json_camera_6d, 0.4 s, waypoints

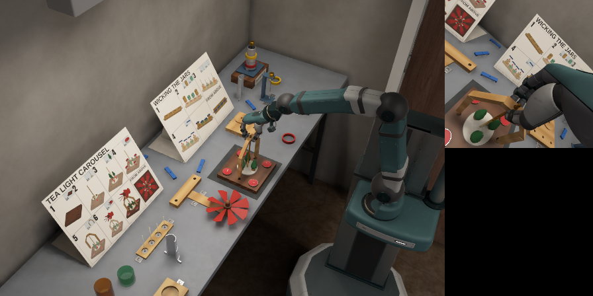R 106 -42 1877, -7 73 68, -85 -40 34, 13, tips 16 31 124, 23 59 125, 6 59 125. Base. Camera 1477, 1 -72 -70
{"arm": {"position": [0.106, -0.042, 1.877], "rotation": [-0.518, 0.559, -0.647, -0.852, -0.402, 0.335], "gripper": 0.013, "thumb": [0.016, 0.031, 0.124], "index": [0.023, 0.059, 0.125], "middle": [0.006, 0.059, 0.125]}, "base": [0.000, 0.000, 0.000]}

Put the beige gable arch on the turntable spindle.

{"arm": {"position": [0.104, -0.043, 1.883], "rotation": [-0.520, 0.560, -0.645, -0.851, -0.403, 0.336], "gripper": 0.000, "thumb": [0.018, 0.049, 0.118], "index": [0.022, 0.049, 0.122], "middle": [0.006, 0.051, 0.122]}, "base": [0.000, 0.000, 0.000]}
